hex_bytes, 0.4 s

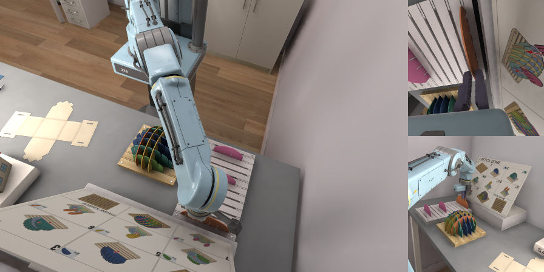R 50 574 140, 6 100 -2, -33 0 -94, 8. Camera 1447, 9 82 56, 99 -11 0

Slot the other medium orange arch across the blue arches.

7FE80082A800800800FBE
